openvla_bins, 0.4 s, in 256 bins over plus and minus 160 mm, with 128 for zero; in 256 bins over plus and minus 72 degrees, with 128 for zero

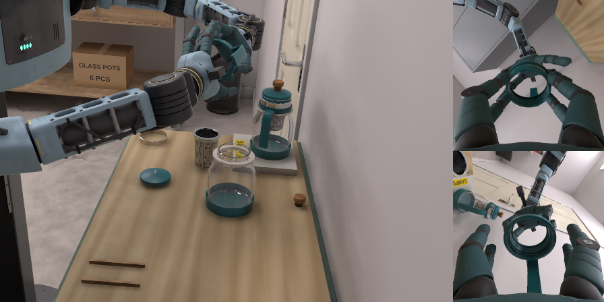R -22 -171 969, 31 -41 86, -29 -90 -33, 112, tips 19 -67 131, 19 67 131, -19 67 131, -19 -65 131. L -15 -184 992, -31 42 -85, 58 80 18, 52, tips 19 34 130, 19 -35 131, -19 -35 131, -19 35 131. Base. Camera 1474, 7 -89 -46

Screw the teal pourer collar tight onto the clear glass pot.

122 136 113 128 128 128 255 128 128 128 128 127 128 128 128 128 128 129 128 134 120 144 128 128 128 85 128 128 128 128 128 128 128 128 128 128 128 128 128 128 128
